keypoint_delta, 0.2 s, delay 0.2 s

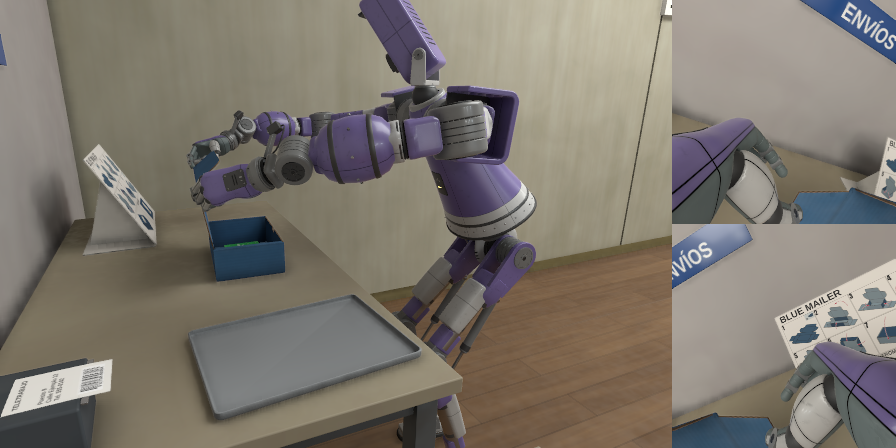R -397 201 1301, 5 50 -87, -100 -1 -6, 20, tips 14 22 124, 15 72 125, 7 43 74, -10 40 66. L -259 202 888, -48 50 72, 83 0 55, 20, tips 15 -22 125, 15 -72 126, 7 -43 74, -10 -41 66. Base. Camera 1230, 0 29 96, 100 1 0

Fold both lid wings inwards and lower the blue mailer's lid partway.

R503523471491493494505493496t500505500i500495500m500500500r500500499 L486524526483491495504491507t501489498i501510498m500500499r500500499 B500500500
